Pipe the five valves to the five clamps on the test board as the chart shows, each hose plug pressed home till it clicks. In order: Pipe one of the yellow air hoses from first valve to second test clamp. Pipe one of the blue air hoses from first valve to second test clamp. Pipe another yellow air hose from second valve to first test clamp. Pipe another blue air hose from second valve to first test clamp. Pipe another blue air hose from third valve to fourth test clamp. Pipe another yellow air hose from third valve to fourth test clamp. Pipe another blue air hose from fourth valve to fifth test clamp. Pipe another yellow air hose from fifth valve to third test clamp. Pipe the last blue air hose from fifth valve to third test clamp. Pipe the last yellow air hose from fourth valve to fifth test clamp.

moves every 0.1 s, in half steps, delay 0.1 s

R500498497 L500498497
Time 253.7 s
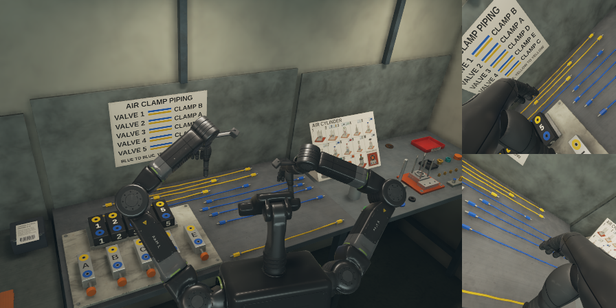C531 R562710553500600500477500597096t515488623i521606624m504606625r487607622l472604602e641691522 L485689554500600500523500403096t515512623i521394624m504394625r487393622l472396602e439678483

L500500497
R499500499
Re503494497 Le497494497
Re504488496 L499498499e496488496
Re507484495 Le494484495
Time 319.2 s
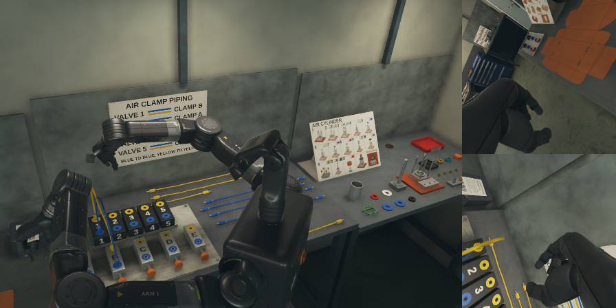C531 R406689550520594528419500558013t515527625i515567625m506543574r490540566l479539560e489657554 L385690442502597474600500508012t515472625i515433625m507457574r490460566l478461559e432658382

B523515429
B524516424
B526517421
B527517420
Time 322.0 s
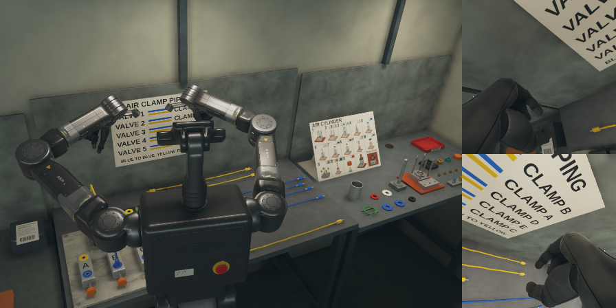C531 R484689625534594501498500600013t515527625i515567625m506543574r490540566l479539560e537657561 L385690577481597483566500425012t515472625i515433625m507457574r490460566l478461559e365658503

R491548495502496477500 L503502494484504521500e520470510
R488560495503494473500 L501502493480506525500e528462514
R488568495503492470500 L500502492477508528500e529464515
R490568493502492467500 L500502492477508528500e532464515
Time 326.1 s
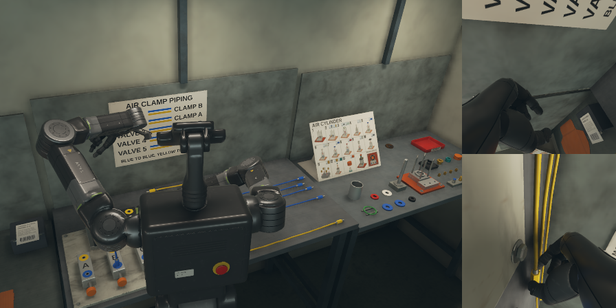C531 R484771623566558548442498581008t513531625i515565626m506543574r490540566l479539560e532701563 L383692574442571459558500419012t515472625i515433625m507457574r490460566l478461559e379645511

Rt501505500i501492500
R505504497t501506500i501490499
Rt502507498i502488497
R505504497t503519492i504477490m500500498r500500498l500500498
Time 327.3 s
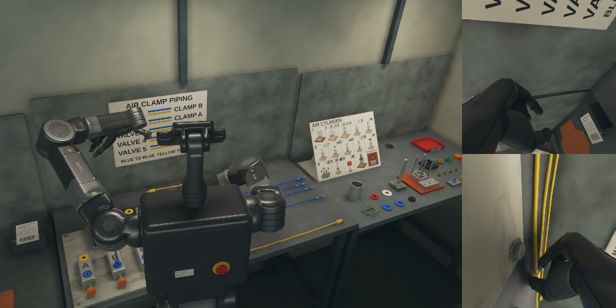C531 R484771623565558548442498581000t515537624i516559626m506544568r490540560l479540554e532701563 L383692574442571459558500419012t515472625i515433625m507457574r490460566l478461559e379645511

R510490498497500500500m500500497r500501498l500501498 L511502499
R517478502494502500500 L520508502
R531468514494504500500t503530486i506470485m500500497r499501498 L532516507499500501500e524500521
R547468523497506500500t501522491i504477490m500501498r499501498l500501499 L545526513497500503500e541494532
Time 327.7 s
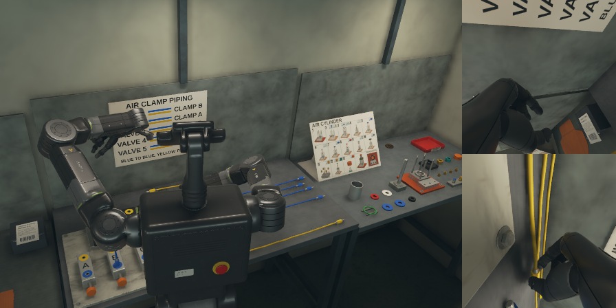C531 R486768623566559547442500582000t515536624i516559626m506544565r491541558l479541552e534699564 L385694575442571459558500419012t515472625i515433625m507457574r490460566l478461559e380645512

R564480530499508499500t500516494i503483494m500501498 L561538522496500504500e561498546
R577488537500510500500r500502499l500501499 L575548533497500506500e571514558
R577494537500510500500 L580558539497500506500e574532564
R567494533500508500500t502516494 L576562538496500504500e574542561
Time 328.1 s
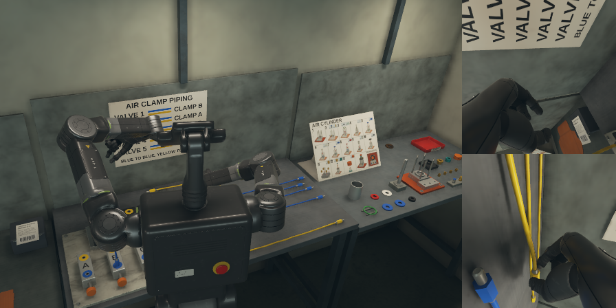C531 R500765630569560542447501585001t514536624i516559626m506545562r490542556l478542551e543695564 L398702580440568457558500419012t515472625i515433625m507457574r490460566l478461559e391645520

R558494528500508500500 L568568532496500504500
R555496525500508500500 L561576528497500506500
R552498525500506500500 L551586521497502506500
R552500525500504500500 L539592516496502504500
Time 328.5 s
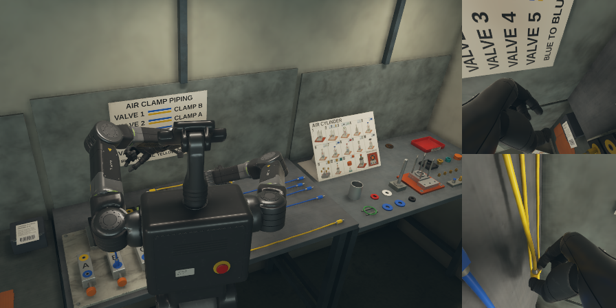C531 R512765636571560538452501588002t515535624i516559626m506545562r490543556l478542551e549694564 L412718587437564455558500419012t515472625i515433625m507457574r490460566l478461559e406655532

R549500523500504500500e517496499 L528598511496500504500
R548500521501504499500 L517600508497500506500
R542498519501504501500 L513602506499502504500e525598517
R539498519501504501500 L512596505499502504500e520606510
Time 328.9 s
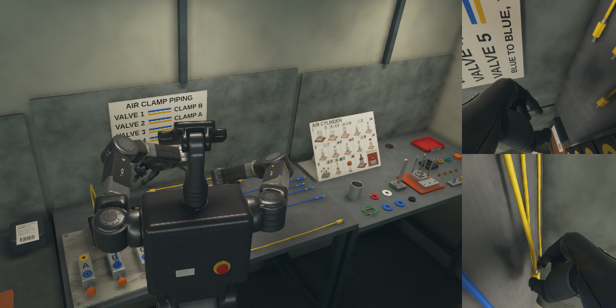C531 R523765641572559536455501589002t515535624i516559626m506545562r490543556l478542551e554694563 L418738590435560453558500419012t515472625i515433625m507457574r490460566l478461559e416671538

R532500515 L510582501497500503500e519596503
R522500509500502500500 L506558500497500503500e515572498
R511498502 L501530499
hold
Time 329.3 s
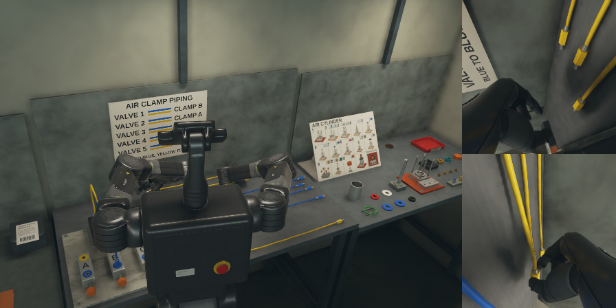C531 R529766644572560534457500590002t515535624i516559626m506545562r490543556l478542551e557694562 L420754591433557452558499419012t515472625i515433625m507457574r490460566l478461559e420690539

hold
hold
R499498499
hold
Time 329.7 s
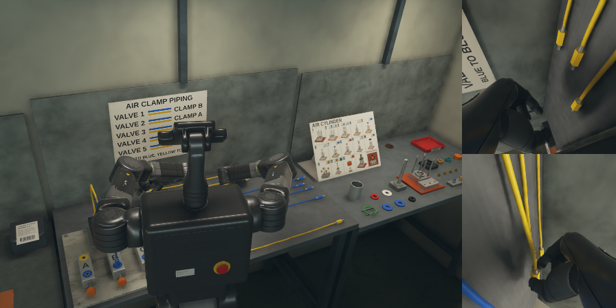C531 R529766644572560534457500590002t515535624i516559626m506545562r490543556l478542551e557694562 L420754591433557452558500418012t515472625i515433625m507457574r490460566l478461559e420691539

hold
L497498497
hold
L497498497
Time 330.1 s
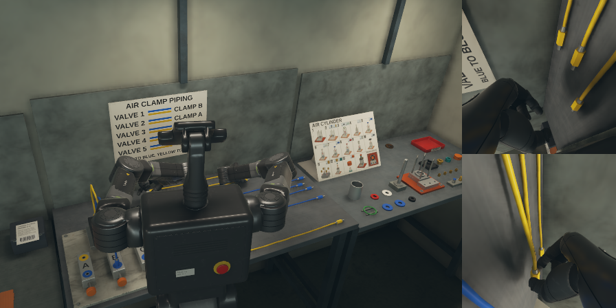C531 R529766644572560534457500590002t515535624i516559626m506545562r490543556l478542551e557694562 L420754591433557452558500418012t515472625i515433625m507457574r490460566l478461559e420691539

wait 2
L503520503501510501500
L509544508502518504500e507540493
L512556508500520503500e509556492
L510554507501516501500e509554490
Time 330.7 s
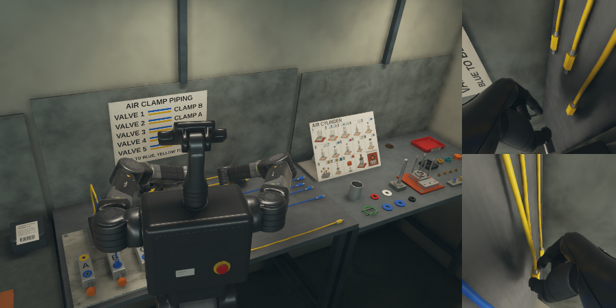C531 R529766644572560534457500590002t515535624i516559626m506545562r490543556l478542551e557694562 L420759592429556457552501415012t515472625i515433625m507457574r490460566l478461559e421695539

L504546504501510501500e509548490
L501538499e511544488
L497530497e509536490
L497520497e507524493
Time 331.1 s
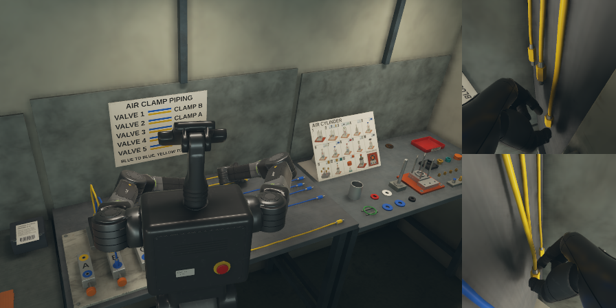C531 R529766644572560534457500590002t515535624i516559626m506545562r490543556l478542551e557694562 L422769594426556463546501411012t515472625i515433625m507457574r490460566l478461559e422705536

L500512497
hold
Lt502501500
Lt503501500
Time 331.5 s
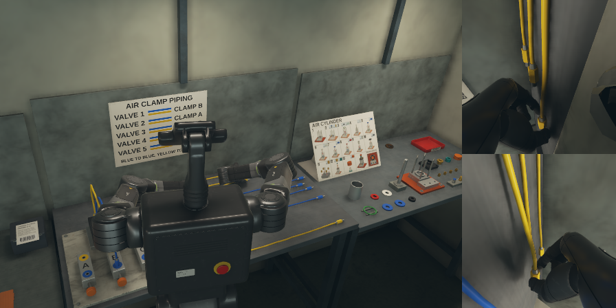C531 R529766644572560535457500590002t515535624i516559626m506545562r490543556l478542551e557694562 L422771594425555463546502411012t513472624i515433625m507457574r490460566l478461559e424708536

R499498499
L498504496t503495500i501505500
Lt502495500
L498502496t502495500i501506500
Rt502517494i502484494 Lt502495500i501507500
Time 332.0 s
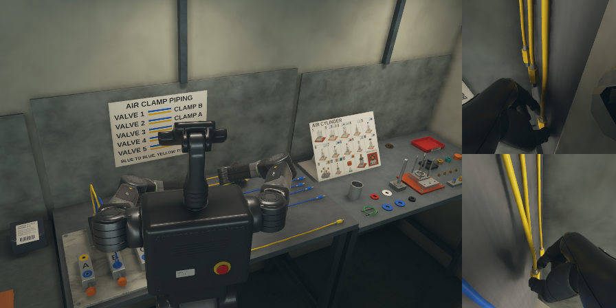C531 R529766644572560534457500590002t515535624i516559626m506545562r490543556l478542551e557694562 L422771594425555463546503411009t513470624i515435626m507457574r490460566l478461559e423708536

L500502494t502495500i501508499
L500500494t501495500i501509499
Lt501495500i501510499
Lt502494498i502510497
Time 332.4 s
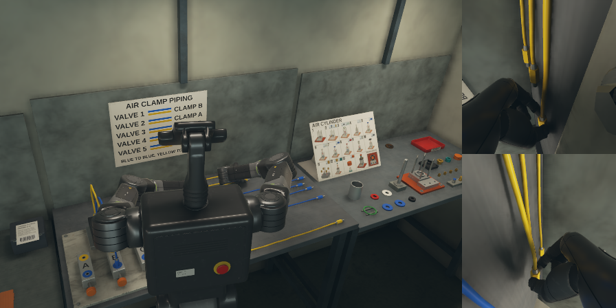C531 R529766644572560534457500590002t515535624i516559626m506545562r490543556l478542551e557694562 L422771594425555463546502411003t514466625i515438627m507457574r490460566l478461559e423708536

Lt503481493i504521492m500500498r500499498l501499498
Lt504470486i506532484m500500497r500500497
Lt505467483i507534482m500500497r500500497l501499497
Lt504467484i507534482m500500497r500500497
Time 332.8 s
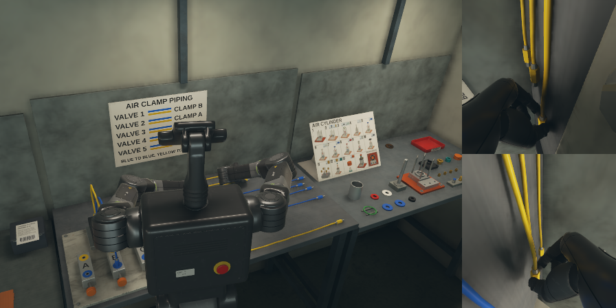C531 R529766644572560534457500590002t515535624i516559626m506545562r490543556l478542551e557694562 L422771594425555463546502411000t515463624i516441626m507457572r490460564l479460558e423708536

Lt504469485m500500497r500500497l500500498
Lm500500497r500500497l500500498
Lm500500497r500500497l500500498
hold
R499494499 L498500496m500500497r500499497l500499498
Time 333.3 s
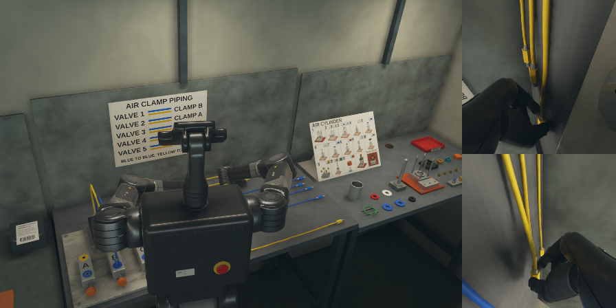C531 R529766644572560534457500590002t515535624i516559626m506545562r490543556l478542551e557694562 L422771594426556463546502411000t515463624i516441626m507456567r490460560l479460554e423708536

R500482497 L498488496497500497500
R500466497499500501500 L500470497497500495500m500500497l500499498e480494498
R501446496496502507500 L499444501502502489500t503471487i506531485m500499498r500499498l500499498e460474502
R501430496494504516500 L496428502508502483500t501479491i504523490m500499498e446452506
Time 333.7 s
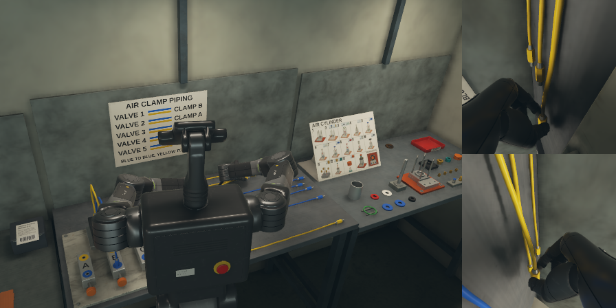C531 R530762644572561534457501590002t515535624i516559626m506545562r490543556l478542551e558692562 L422767594427557462546500411000t516463624i516441626m507456564r490459557l478459552e421707536

R505414494489506525500 L496408504514500475500e438438503
R508402494485506532500 L499396507517500469500t501475490i504527488m500499499r499498499e433436497
R508398494485506535500t502521492i504481493 L502392510517502467500t502472487i501530485e439438493
R507402493485508535500t501519493i503483494 L505394510517502467500t505469485i503532483
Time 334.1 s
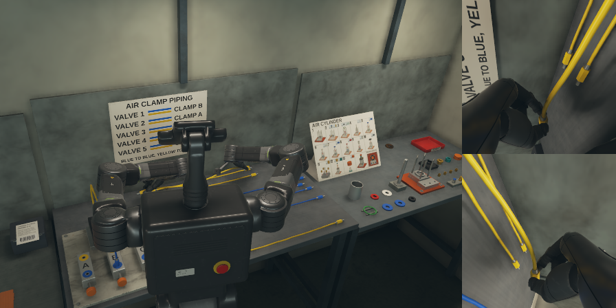C531 R531744643560576526460500592002t515535624i516559626m506545562r490543556l478542551e567682560 L422749596439573470544500410001t514464624i518441626m507455563r490457556l478458551e408696536

R505408494486508533500t501517494i502484494 L506400511517500467500t506467484i506533482
R504410496486508533500i501484494 L506404514517500467500t506470487i505530485
R504416493486506533500e520468486 L508410515517502467500t504477491i504524490
R502418491486506533500 L509414514517502467500t502484494i503516494m500500499
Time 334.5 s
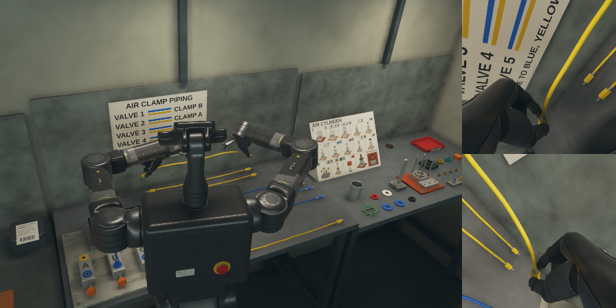C531 R531726642540590515465500594002t515535624i516559626m506545562r490543556l478542551e575675556 L425729599458589480543500410001t515464624i516441626m507455563r490457555l478458551e397686534

R502422491488508535500 L511420512515502465500
R501426493488508535500 L512422513515502465500e478474488
R501434493488506535500 L516428515517500467500m500500501
R500436492489506536500 L516432515518500465500
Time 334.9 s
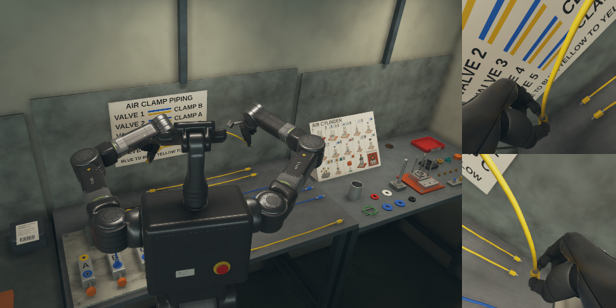C531 R531712640517598505470500595002t515535624i516559626m506545562r490543556l478542551e579670553 L429713603481598491542500409001t516464624i516441626m507455562r490457555l478458551e392680531

R498442490491508535500 L518440516518502465500
R498446490491508535500 L516444515517502467500
R495452490491506535500 L519448515515502468500
R497456492491506535500 L519452515515502468500
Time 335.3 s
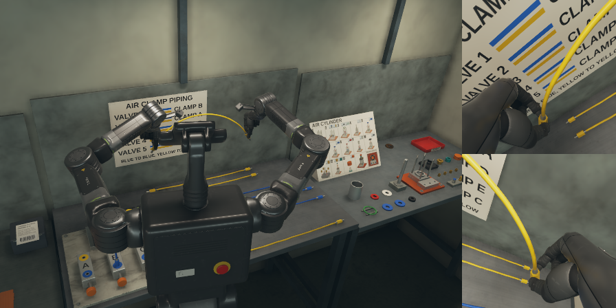C531 R530700639491600498475500597002t515535624i516559626m506545562r490543556l478542551e581669552 L434701607506600503541500409001t516464624i516441626m507455563r490457555l478458551e389679529

R495462493491508535500 L522458514515502465500
R494466492492508536500e512502492 L522464514516500464500t500484495
R492470491492506536500 L524470516517500467500
R494474492493506534500 L524474516515502468500
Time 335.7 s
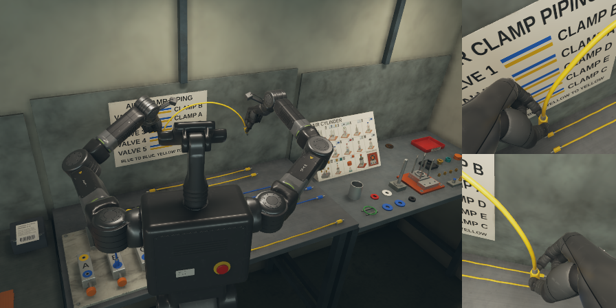C531 R528693637466594493479500598002t515535624i516559626m506545562r490543556l478542551e584670550 L440693611530594513540500409002t516464624i516441626m507455563r490457555l478458551e387681528

R494482492493506534500 L525482514517502467500
R494486492493506534500 L525486514515502465500
R493490493496506529500 L520490510513502471500
R493494493495504520500 L515492508510500480500
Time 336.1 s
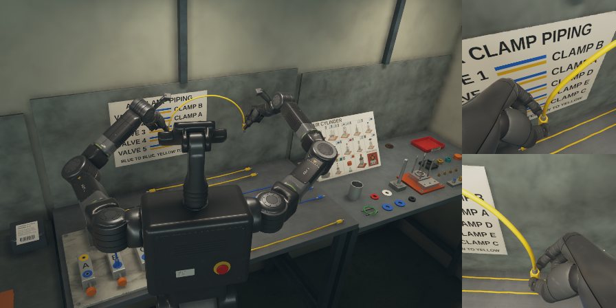C531 R526689636444582491484500599002t515535624i516559626m506545562r490543556l478542551e587673548 L446689615551583522539500408002t515464625i516441626m507455563r490457555l478458551e386686528

R494496495498502511500
L501498499501500496500
R500496497
hold
